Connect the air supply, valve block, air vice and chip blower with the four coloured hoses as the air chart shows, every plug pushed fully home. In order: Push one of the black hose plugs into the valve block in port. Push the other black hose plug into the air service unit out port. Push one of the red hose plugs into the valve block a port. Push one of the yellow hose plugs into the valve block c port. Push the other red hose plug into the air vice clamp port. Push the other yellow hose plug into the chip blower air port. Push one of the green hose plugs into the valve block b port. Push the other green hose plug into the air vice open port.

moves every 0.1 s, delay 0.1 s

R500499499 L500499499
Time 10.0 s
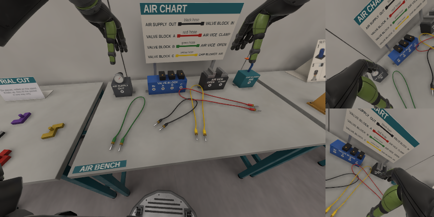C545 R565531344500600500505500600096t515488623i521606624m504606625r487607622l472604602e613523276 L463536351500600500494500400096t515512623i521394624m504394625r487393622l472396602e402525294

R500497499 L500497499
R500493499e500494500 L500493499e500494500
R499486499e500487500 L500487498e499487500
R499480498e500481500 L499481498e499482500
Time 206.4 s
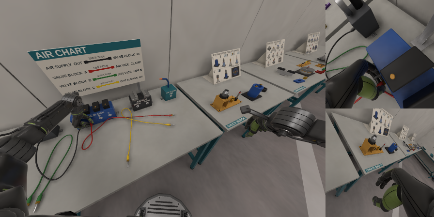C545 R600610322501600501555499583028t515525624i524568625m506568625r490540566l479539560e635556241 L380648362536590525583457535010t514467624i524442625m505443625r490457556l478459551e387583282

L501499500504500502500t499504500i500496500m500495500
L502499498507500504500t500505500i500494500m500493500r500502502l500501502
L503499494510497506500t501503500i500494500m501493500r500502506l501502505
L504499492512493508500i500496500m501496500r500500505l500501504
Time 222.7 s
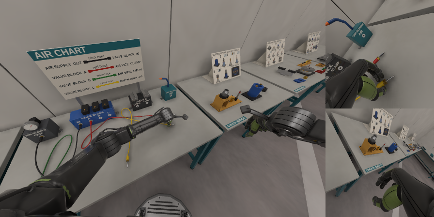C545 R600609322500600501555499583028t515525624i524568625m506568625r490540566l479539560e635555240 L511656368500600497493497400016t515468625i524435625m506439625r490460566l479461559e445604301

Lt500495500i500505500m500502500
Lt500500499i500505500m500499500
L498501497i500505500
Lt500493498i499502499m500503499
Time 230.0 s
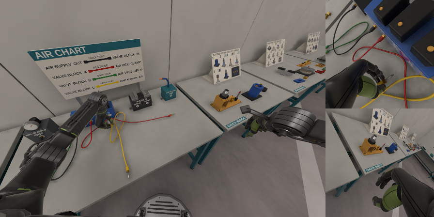C545 R600609322501600501555499583028t515525624i524568625m506568625r490540566l479539560e635555240 L414647363541590517582456536008t516464624i524440625m505442625r490457556l478458551e403597290

L492499518501501501500
L494499510
L496498506
L497499505
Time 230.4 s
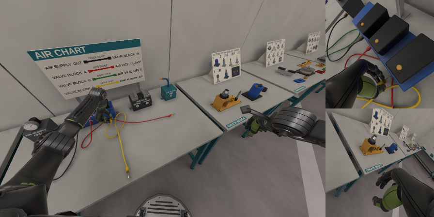C545 R600609321500600501555499583028t515525624i524568625m506568625r490540566l479539560e635556240 L410647371540590517583456535008t516464624i524440625m505442625r490457556l478458551e407594295

L498500504t501472488
L498499503
hold
hold
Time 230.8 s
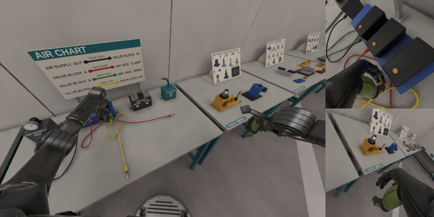C545 R600609322500600501555499583028t515525624i524568625m506568625r490540566l479539560e635556240 L410647372540590516583456535008t514464624i523440625m505442625r490457556l478458551e408593296

L501499498
L503498493
L506499486
L509499481
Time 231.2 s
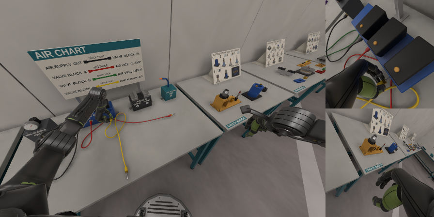C545 R600609322500600501555499583028t515525624i524568625m506568625r490540566l479539560e635555240 L411647370540590517583456535008t515464624i523440625m505442625r490457556l478458551e406596293

L506499486
hold
hold
hold
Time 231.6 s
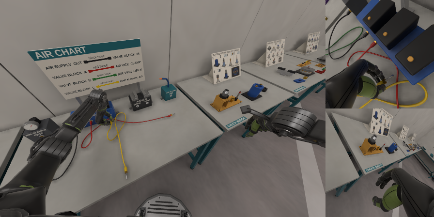C545 R600609322500600501555499583028t515525624i524568625m506568625r490540566l479539560e635556240 L413647366540590517583456535008t515464624i523440625m505442625r490457556l478458551e404597291

hold
hold
L499499499506498502500
L499499499511497505500
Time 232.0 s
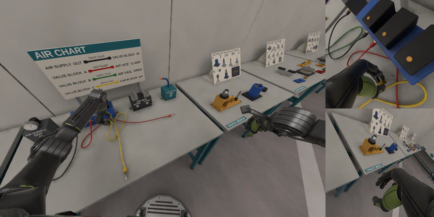C545 R600609321500600501555499583028t515525624i524568625m506568625r490540566l479539560e635556240 L413647366540590519583456534008t515464624i523440625m505442625r490457556l478458551e403598289

L497499502510498504500
L496499507506499502500
L495499509503499501500
L495499509
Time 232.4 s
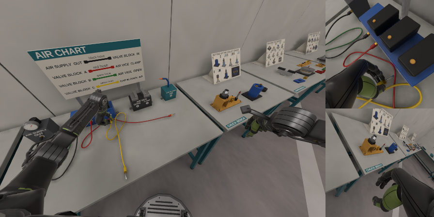C545 R600609322500600501555499583028t515525624i524568625m506568625r490540566l479539560e635556240 L412647369534589530584456531008t515464624i523441625m505442625r490457556l478458551e402599288

L496499506t501472488m500514493
L498499504
L498499503
L497499503
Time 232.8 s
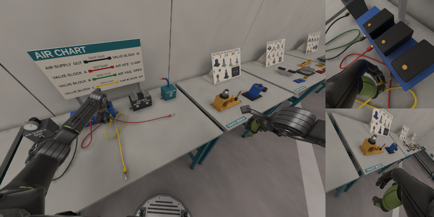C545 R600609322500600501555499583028t515525624i524568625m506568625r490540566l479539560e635556240 L410647372534589531584456532008t514464624i523441625m506442625r490457556l478458551e403598289

hold
L499499502
Lt504483492i499506498m500508496
Lt504483492
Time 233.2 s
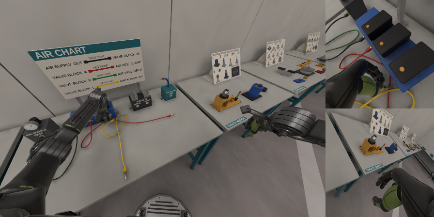C545 R600609322500600501555499583028t515525624i524568625m506568625r490540566l479539560e635555240 L410647373534589531584456532000t514453621i523447623m506447623r490457556l478458551e404598290

Lt501505504i501498503m501501503r500503510l501503509
Lt501504503m500501502
Li501501501m500503501
Li500505500
